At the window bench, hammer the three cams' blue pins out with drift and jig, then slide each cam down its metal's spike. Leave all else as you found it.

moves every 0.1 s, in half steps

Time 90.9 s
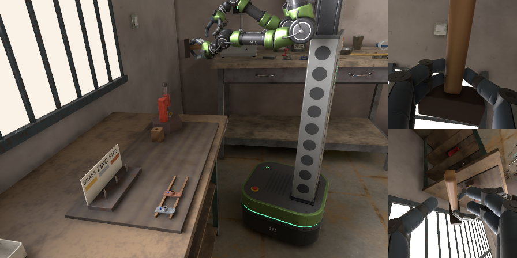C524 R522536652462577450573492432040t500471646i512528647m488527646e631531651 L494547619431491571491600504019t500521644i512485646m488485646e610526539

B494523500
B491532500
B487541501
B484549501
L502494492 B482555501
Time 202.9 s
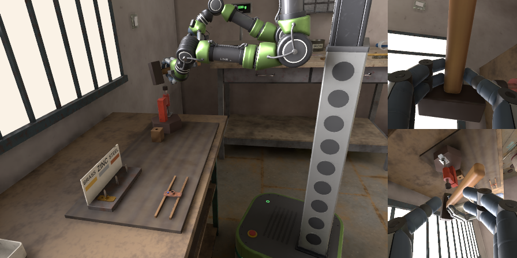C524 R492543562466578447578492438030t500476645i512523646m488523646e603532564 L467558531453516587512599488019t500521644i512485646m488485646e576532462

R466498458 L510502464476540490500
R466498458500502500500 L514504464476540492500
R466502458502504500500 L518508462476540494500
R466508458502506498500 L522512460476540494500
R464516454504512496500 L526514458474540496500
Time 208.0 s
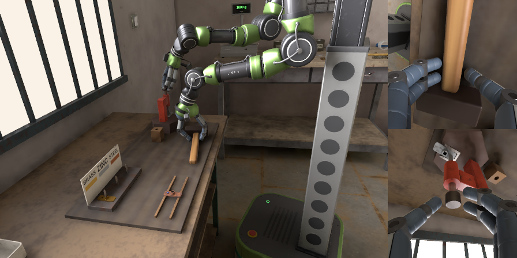C524 R464575530461591485536500407030t500476645i512523646m488523646e575522548 L494615483523597499403523506035t500527644i512475647m488475646e579532461

Lt500503501i500495500m500495500
Lt500501501
Rt500505500i500495500m500496500
hold
Rt500505500m500496500
Rt500505500i500495500m500496500 L502498500
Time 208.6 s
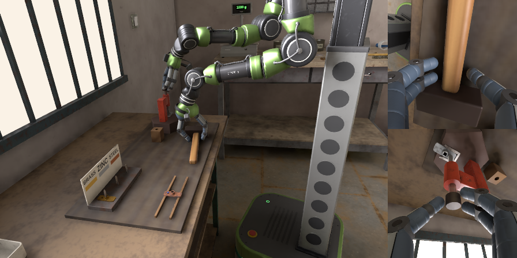C524 R464575531461591485536500407021t500481645i512519646m488519646e575522548 L494615483523597499403523506040t500529646i512472647m488472646e579532461

Rt500505500i500495500m500496500
Rt500505500m500496500
Rt500499500i500501500m500496500
Rm500495500
Rt500504498i500497499m500499499
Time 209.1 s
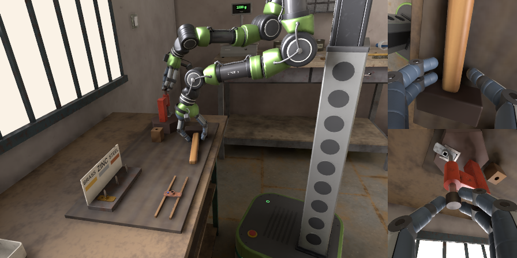C524 R464575531461591485536500407017t500482646i512517647m488515647e575522548 L494615483523597499403523506040t500529646i512472647m488472646e579532461

Rt500510497i500493498m500497499
hold
Rt500509497i500493498m500495498
Rt500509497m500494498
Ri500492498
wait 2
R502488500500500498500t500510496i500492497 L502486500500500498500
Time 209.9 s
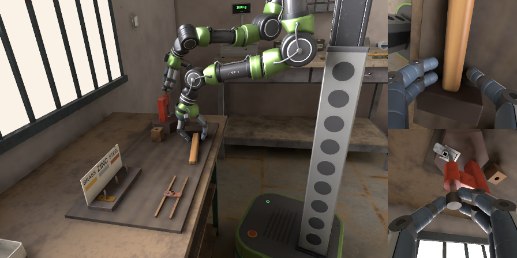C524 R464575531461591485536500407014t500485645i512516647m488515646e575522548 L494615483523597499403523506040t500529646i512472647m488472646e579532461

R500476500498500496500 L502474500500500494500t500495500i500504500m500504500
R500462500498500494500m500494497 L500458502500498488500i500505500
R500452500m500493497 L498450504500496484500m500505500
R502440500500500496500t500511496i500491497 L490450512504486482500t500496499i500503499
R502426500t500512495i500490496m500492497 L480454522508474480500t500499500i500501500
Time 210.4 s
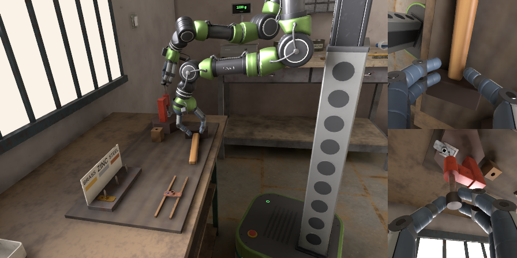C524 R464568531464592484536498407013t500485645i512516647m488515646e573521548 L494607484531595500405531504030t500524646i512477647m488477646e576532462

R502414500 L470458536512458476500
R502408500 L466458548516444474500t500501500
R502404500t500511496 L463458560516432472500
R510408506500498498500 L465460566516424472500
R538426524498492498500 L471464572514420474500
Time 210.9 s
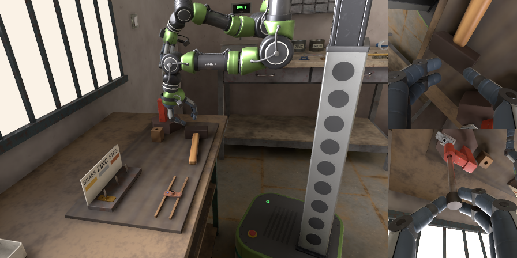C524 R464549530464592484536498407013t500485645i512516646m488515646e570519547 L487598494542587526417549472030t500524645i512477647m488477646e562533466

R570450547498486498500 L477468576512418476500
R597476563498482498500 L485472580510418478500
R609488569498480498500 L491476582508416478500
R613498571498478498500 L493482582506416480500
R611500569500478500500 L495488582504416480500
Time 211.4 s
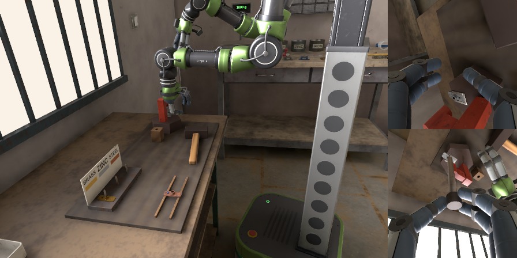C524 R482543542468592479547496412013t500485645i512516646m488515646e585527554 L483593512531577555456563436030t500524645i512477647m488477646e556533468

R603502563502478502500 L495494580502416480500
R593500555502480502500 L497498578498414480500
R574498543502484502500 L497502576494414480500
R552496529 L497504572492416480500
R530496514 L495508568488416482500
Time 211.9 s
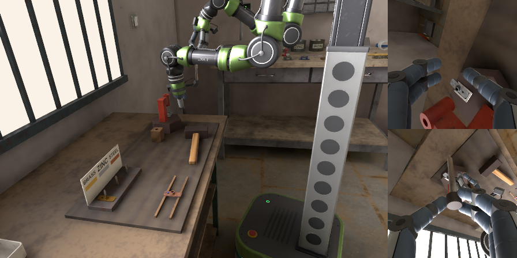C524 R500543553470592476558498419013t500485645i512516646m488515646e602532560 L481592529504576565510564424030t500524645i512477647m488477646e555533469

R512498506500498500500 L491510564484418482500
L485512558478418480500
L479514552474420480500
L474516542470420480500
L470518536466424482500
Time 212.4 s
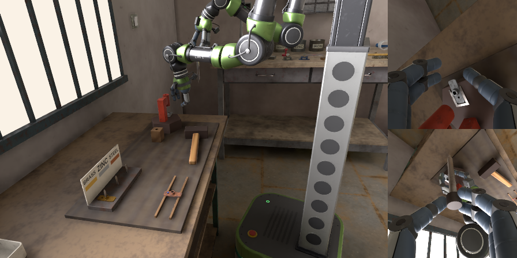C524 R501543554470592475559498419013t500485645i512516646m488515646e604532560 L477596540481586546561548437030t500524645i512477647m488477646e547532476

L464516526462430484500
R504498498 L462516518462438484500
L464512510466450486500
L470510506470462490500
L478506502478474492500
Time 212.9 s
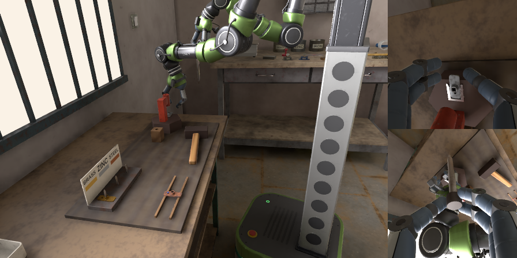C524 R501543554470592475559498419013t500485645i512516646m488515646e604532560 L469600544478597513588526460030t500524645i512477647m488477646e532525490

L486502500486482496500
hold
hold
hold
L502500500500500500500
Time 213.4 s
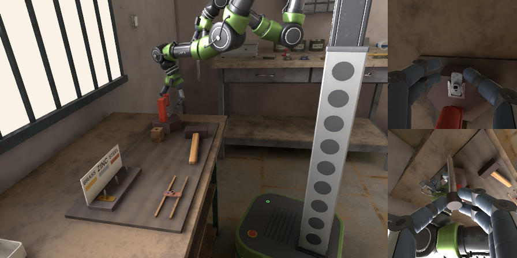C524 R501543554470592475559498419013t500485645i512516646m488515646e604532560 L467600544479598505592521466030t500524645i512477647m488477646e528523493

L502500500
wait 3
R502500500
hold
hold
Rt500510497i500489496
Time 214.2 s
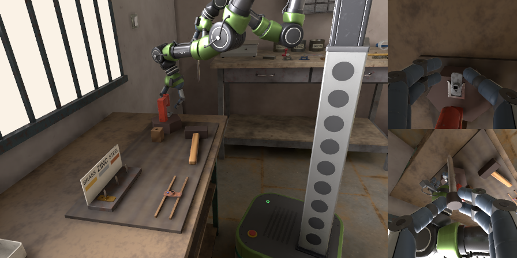C524 R501543554470592475559498419013t500485645i512516646m488515646e604532560 L467600544479598505592521466030t500524645i512477647m488477646e528523494

hold
hold
L502500498498500498500
L500500496494500494500
L498504494490502488500
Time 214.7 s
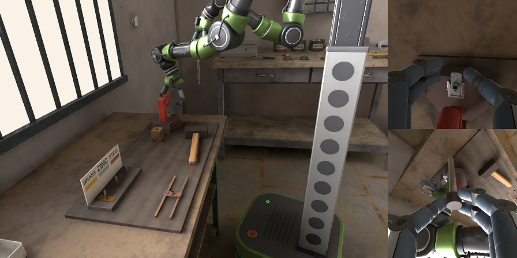C524 R501543554470592475559498419013t500485646i512516646m488515646e604532560 L467601543481598503592519466030t500524645i512477647m488477646e527522494

L496508492486502484500
L496512488482502480500
L496512488480502478500
L498510488482502480500
L500510490488502486500
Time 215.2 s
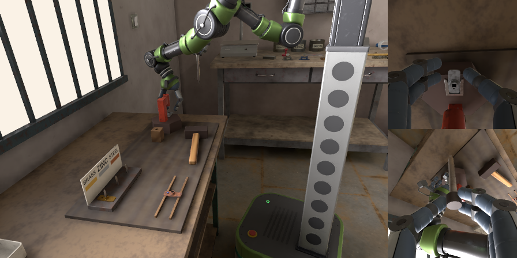C524 R501543554470592475559498419013t500485646i512516646m488515646e604532560 L466604541495600492593501463030t500524645i512477647m488477646e515512503

R502498498 L502510492
L502510492
hold
L502502496500500500500
hold
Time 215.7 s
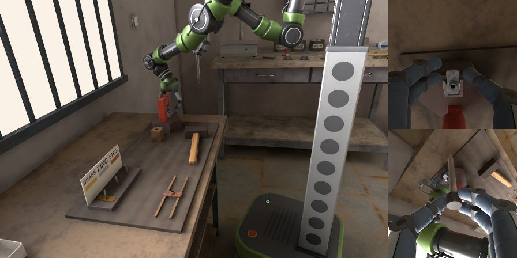C524 R501543554470592475559498419013t500485646i512516646m488515646e604532560 L466605540498599490593499462030t500524645i512477647m488477646e511508506

Lt500496500i500504500m500504500
Li500505500
Lt500496500i500505500m500504500
Lt500496500i500505500m500504500
Lt500496500i500505500m500504500
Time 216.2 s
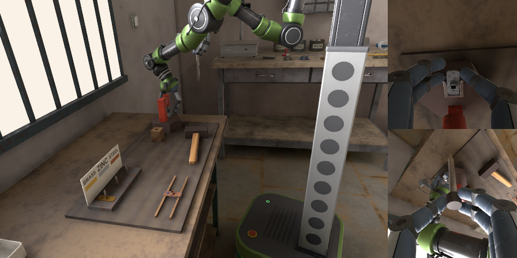C524 R501543554470592475559498419013t500485646i512516646m488515646e604532560 L466606540498599490593498462019t500519645i512483647m488482646e511507506

Lt500496500i500505500m500504500
Lt500496500i500505500m500504500
Lt500496500i500505500m500504500
Lt500496500i500505500m500504500
Lt500496500i500505500m500504500
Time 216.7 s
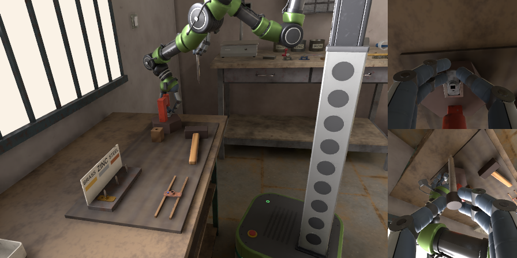C524 R501543554470592475559498419013t500485646i512516646m488515646e604532560 L466606540498599490593498462008t500513645i512490647m488487647e511507506

Lt500501500i500505500m500499500
Li500506500
Lt500496499i500503499m500503499
Lt500491497i500505497m500508498
Lt500492498i500502498m500506499
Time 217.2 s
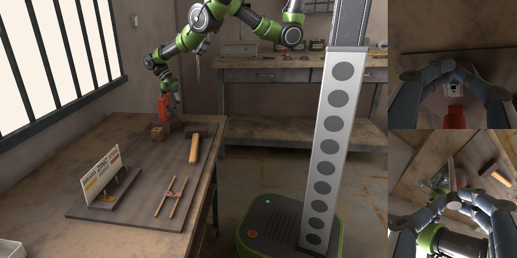C524 R501543554470592475559498419013t500485646i512516646m488515646e604532560 L466605540498599490593498462000t500510645i512497645m488489646e511507506

Lt500494498i500502499m500506499
Li500501499m500506497
Lt500493497i500502499m500507497
Lt500492497i500502499m500508497
hold
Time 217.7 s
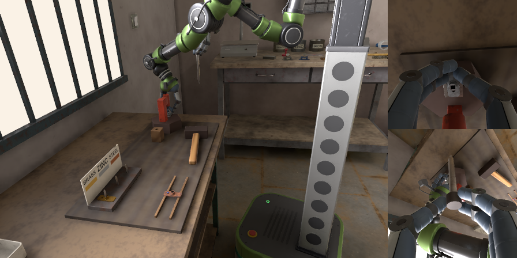C524 R501543554470592475559498419013t500485646i512516646m488515646e604532560 L466605540498599490593498462000t500510645i512498644m488488646e511507506

Lt500491496i500503499m500509497
L504496500
L504490502
L506486510504500504500
L508484518508500510500
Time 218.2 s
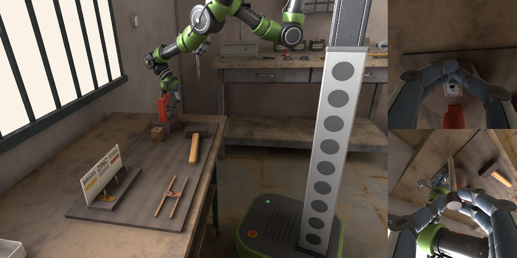C524 R501543554470592475559498419013t500485646i512516646m488515646e604532560 L466604541497600491593500463000t500509644i512499644m488488647e512509505

L510482528516500518500
L514482536524500526500
L496482540528504528500t500492496
L460490538528508524500
L416496531526514520500
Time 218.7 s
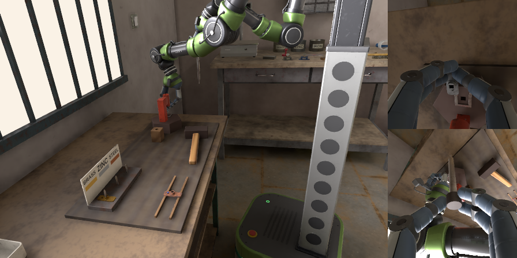C524 R501543554470592475559498419013t500485646i512516646m488515646e604532560 L463601549480598508590522462000t500508644i512499644m488487647e523519498

L386502521524518516500
L372502505524524516500
L370498485524530518500
L382494455522536522500
L401488423520540526500
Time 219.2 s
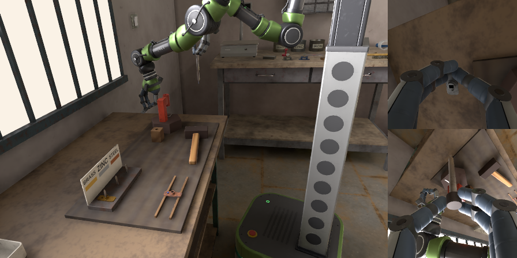C524 R500543554470592475559497419013t500485646i512516646m488515646e604532560 L437602548471591529577540450000t500508644i512499644m488487648e508509500

L425486397514542526500
Ri500488495 L449482377510540526500
L473482370506538524500
L491482364502536522500
L505484364498534520500
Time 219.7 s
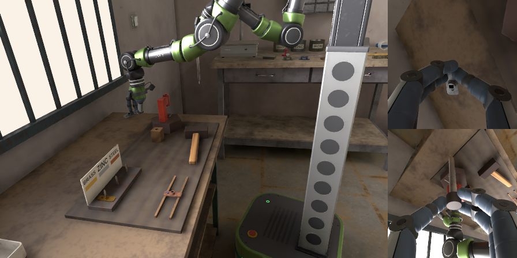C524 R501543554470592475559498419013t500485646i512515646m488514646e604532560 L427598522467584544552555434000t500508644i512499644m488487648e515519483

L515484364494534518500
L523486366492532516500
L529486366492530516500
L533488368490528514500
L537488368488528512500
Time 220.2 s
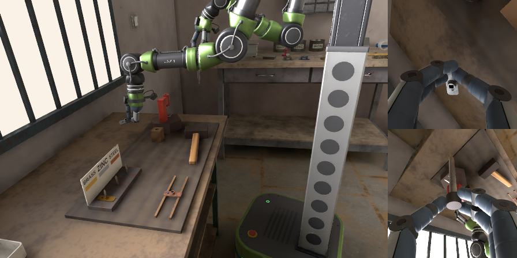C524 R501543554470592475559498419013t500485646i512515646m488514646e604532560 L432596493468582547529556422000t500508644i512499644m488487648e529527471

L537488368486528510500
L541490370486528510500
L541492370484528508500
L545496372484528508500
L545496372482526506500
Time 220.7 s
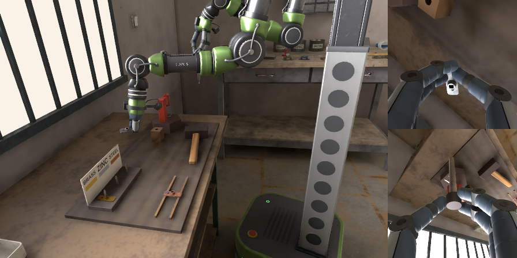C524 R501543554470592475559498419013t500485646i512515646m488514646e604532560 L441594465473585544508548413000t500508644i512499644m488487648e540531464

L545498372480526506500
L545500372478526504500
L545502372476528504500
L547506372474528502500
L545508374472528500500
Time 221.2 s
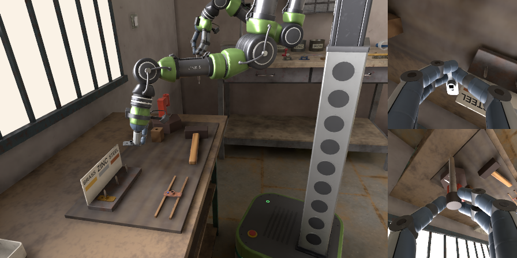C524 R501543554470592475559498419013t500485646i512515646m488514646e604532560 L450595438479591535489534406000t500508644i512499644m488487648e546532461

L545514374470530498500
L543520374466530496500
L539526382466530494500
L531528396466528492500
L523524420470522494500
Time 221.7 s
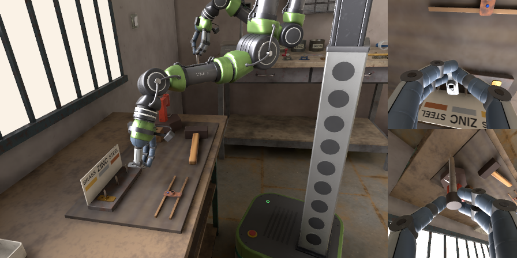C524 R501543554470592475559498419013t500485646i512515646m488514646e604532560 L458601413489598517469513406000t500508644i512499644m488487648e547532459

L515518444476516494500
L510510468
L504504486492504498500
L504500496496502500500
hold
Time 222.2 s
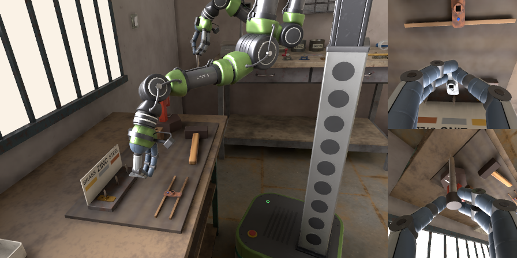C524 R501543554470592475559498419013t500485646i512515646m488514646e604532560 L460603407492599509464505407000t500508644i512499644m488487648e546532458

hold
hold
L490498504
L474498506502502498500
L452498509502504496500
L438498513504506494500
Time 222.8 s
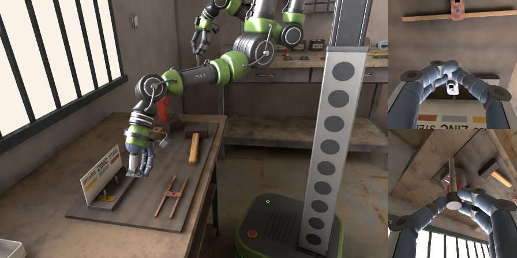C524 R501543554470592475559498419013t500485646i512515646m488514646e604532560 L456603407492599509463506407000t500508644i512499644m488487648e543531456

L428498515502506494500
L428498517502506494500
L444500513502504496500
L464504510502504498500
L484508504
